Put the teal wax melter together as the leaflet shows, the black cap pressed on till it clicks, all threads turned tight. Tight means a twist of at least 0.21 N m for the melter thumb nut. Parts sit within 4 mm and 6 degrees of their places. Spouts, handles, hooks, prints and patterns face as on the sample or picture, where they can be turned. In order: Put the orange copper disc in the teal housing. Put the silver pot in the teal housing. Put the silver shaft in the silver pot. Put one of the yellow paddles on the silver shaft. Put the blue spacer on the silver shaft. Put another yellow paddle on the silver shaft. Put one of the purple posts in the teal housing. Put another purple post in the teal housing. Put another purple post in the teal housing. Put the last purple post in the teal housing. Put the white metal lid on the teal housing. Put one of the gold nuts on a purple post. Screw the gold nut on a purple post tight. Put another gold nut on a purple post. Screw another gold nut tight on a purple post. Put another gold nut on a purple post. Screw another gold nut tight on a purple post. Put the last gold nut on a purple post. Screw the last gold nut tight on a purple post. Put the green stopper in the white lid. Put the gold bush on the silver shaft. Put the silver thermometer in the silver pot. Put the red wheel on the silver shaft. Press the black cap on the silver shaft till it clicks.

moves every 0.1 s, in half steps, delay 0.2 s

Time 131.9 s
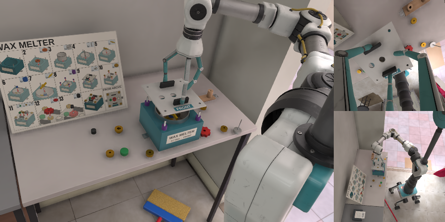C539 R532645452500600501585500447090t500435699i518510696m442536699e620579456

R501496494
hold
hold
hold
hold
R500500497
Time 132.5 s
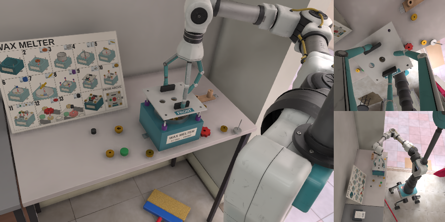C539 R533646450500600500585500447090t500435699i518510696m442536699e621578456

R499504496500498500500
R499508496
R499510496500500497500
R500510497
R500510497500500497500
R500508497
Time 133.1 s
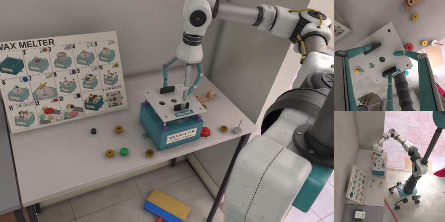C539 R533648450501600500585499448090t500435699i518510696m442536699e620579456

R499508496
R499508496
R500510497
R500510497
R500510497
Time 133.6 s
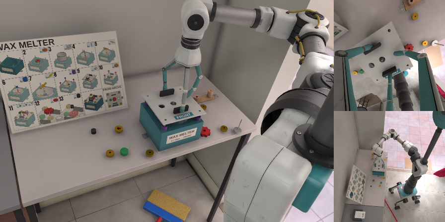C539 R533651450502600500585498448090t500435699i518510696m442536699e619580457

R500510497
R500510497
R500508497
R499508496
hold
